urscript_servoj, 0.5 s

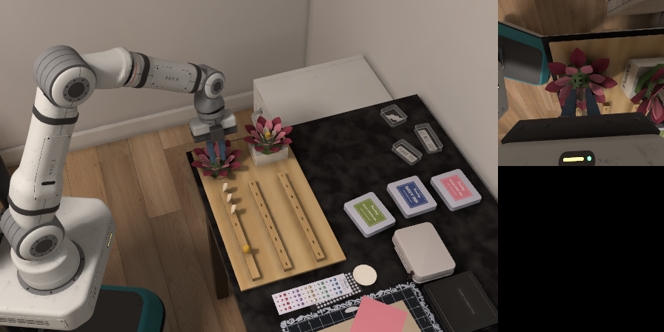R joints -43 21 106 -14 58 115, 445 294 60, 9 -19 -98, 91 42 0, 16. Torso joints 290. Base. Camera 642 -741 1258, -7 64 -76, 100 9 -2
servoj([-0.7438, 0.3657, 1.8476, -0.2394, 1.0101, 2.0154])
rq_move(218)
set_torso([0.290])
set_base([0.000, 0.000, 0.0000])

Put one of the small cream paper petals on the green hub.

servoj([-0.7439, 0.3704, 1.8509, -0.2407, 1.0015, 2.0172])
rq_move(224)
